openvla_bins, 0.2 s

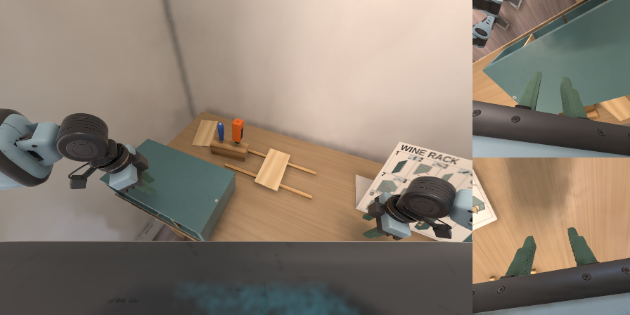R 429 221 511, 0 65 76, -43 69 -58, 50. L -257 81 469, 15 57 81, -42 -70 58, 30. Base. Head 0 50. Camera 651, 0 -64 -77

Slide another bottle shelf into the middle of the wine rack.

106 108 148 128 128 128 115 128 128 128 128 128 128 70 128 128 128 128 128
